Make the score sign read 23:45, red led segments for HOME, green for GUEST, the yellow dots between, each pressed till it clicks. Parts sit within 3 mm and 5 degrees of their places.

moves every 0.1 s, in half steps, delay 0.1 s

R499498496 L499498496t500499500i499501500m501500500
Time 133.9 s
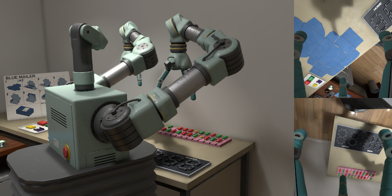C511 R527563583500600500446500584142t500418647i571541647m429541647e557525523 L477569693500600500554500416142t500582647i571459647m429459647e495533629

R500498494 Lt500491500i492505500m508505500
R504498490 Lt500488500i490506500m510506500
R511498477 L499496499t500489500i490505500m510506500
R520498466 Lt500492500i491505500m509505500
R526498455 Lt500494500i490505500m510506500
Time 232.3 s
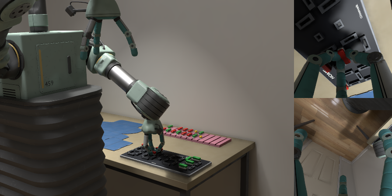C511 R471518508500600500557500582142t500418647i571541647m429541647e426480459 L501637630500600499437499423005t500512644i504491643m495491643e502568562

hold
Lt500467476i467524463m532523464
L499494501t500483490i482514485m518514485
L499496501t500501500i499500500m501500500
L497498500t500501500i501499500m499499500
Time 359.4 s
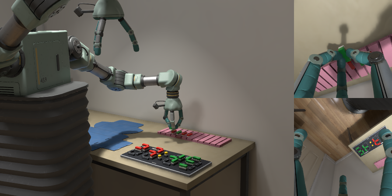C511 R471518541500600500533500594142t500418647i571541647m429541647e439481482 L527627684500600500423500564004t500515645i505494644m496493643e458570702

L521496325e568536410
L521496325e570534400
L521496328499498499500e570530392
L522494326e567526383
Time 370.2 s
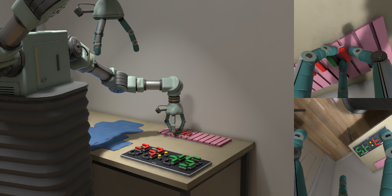C511 R471518541500600500533500594142t500418647i571541647m429541647e439480482 L529638710500600500423500564025t500520647i518489646m482489646e459571701

Lt500495500i496502500m504502500
Lt500499500i496502500m504502500
Li496503500m501500500
Li496503500m499500500
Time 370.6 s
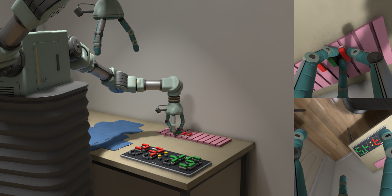C511 R471518541500600500533500594142t500418647i571541647m429541647e439480482 L529638710500600500423500564018t500517647i514491647m486491647e459571701

Li495503500
Lt500491496i491506495m510507495
Lt500475486i474516479m529517479
Lt500464474i463523460m540523461
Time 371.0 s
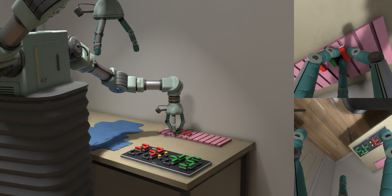C511 R471518541500600500533500594142t500418647i571541647m429541647e439480482 L529638710500600500423500564014t500517647i510493647m486492646e459571701

Lt500461469i466524460m534523462
L496502499t500463471i466523459m534523460
L496506499t500464472
Lt500464473
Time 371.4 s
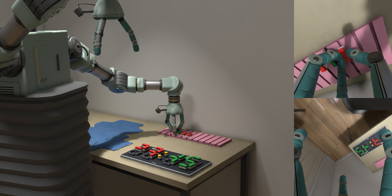C511 R471518541500600500533500594142t500418647i571541647m429541647e439480482 L529638710500600500423500564005t500514645i504493643m495493643e459571701

L499498499
L497486497
L497474497
L497458500
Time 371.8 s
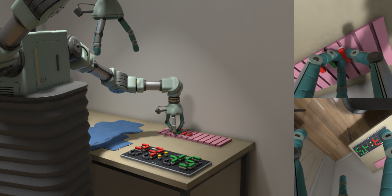C511 R471518541500600500533500594142t500418647i571541647m429541647e439480482 L529638710500600500423500564005t500514645i504493643m495493643e459571701

L497450500
L496458501
hold
L496490499
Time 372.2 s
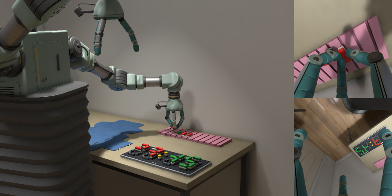C511 R471518541500600500533500594142t500418647i571541647m429541647e439480482 L529632710500600500423500564005t500514645i504493643m495493643e458568703

hold
hold
hold
hold
